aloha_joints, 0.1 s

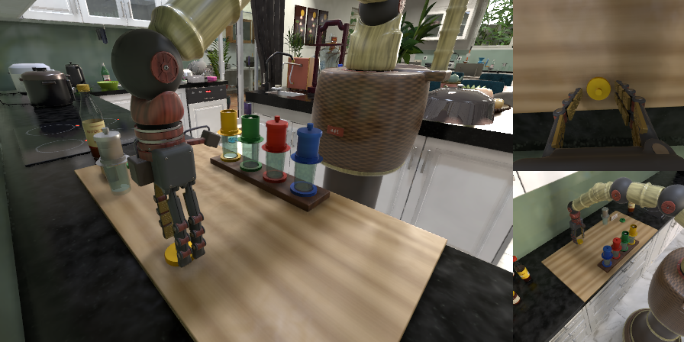R joints -6 68 18 41 0 54 4, 824 83 48, -1 0 -100, -3 100 0, 69. Torso joints 419. Camera 952 423 341, -61 -66 -43, -74 67 1
[-0.103, 1.179, 0.311, 0.712, 0.003, 0.937, 0.073, 0.52, 0.419]

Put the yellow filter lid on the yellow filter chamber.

[-0.102, 1.192, 0.313, 0.706, 0.007, 0.926, 0.069, 0.52, 0.419]
